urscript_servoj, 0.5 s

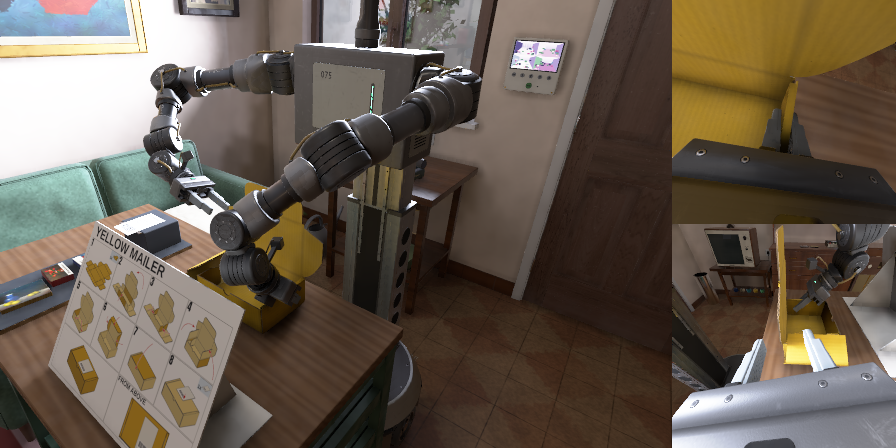R joints 74 68 -113 112 -11 37 31, 389 -226 169, -4 94 -34, 97 12 22, 53. L joints 82 -7 -136 57 -64 55 -26, 426 73 39, -66 -1 -75, -1 100 0, 9. Torso joints 812. Base. Camera 997 584 629, -73 -51 -46, -58 81 4
servoj([1.2901, 1.1913, -1.9731, 1.9541, -0.1965, 0.6504, 0.5497]) # right
rq_move(133) # right
servoj([1.4376, -0.1291, -2.3728, 1.0023, -1.1169, 0.9517, -0.4511]) # left
rq_move(233) # left
set_torso([0.812])
set_base([0.000, 0.000, 0.0000])

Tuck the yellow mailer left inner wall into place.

servoj([1.4620, 1.1099, -2.0949, 1.8852, -0.3309, 0.6041, -0.1223]) # right
rq_move(117) # right
servoj([1.4376, -0.1283, -2.3712, 1.0044, -1.1177, 0.9493, -0.4503]) # left
rq_move(235) # left
set_torso([0.809])
set_base([0.000, 0.000, -0.0004])
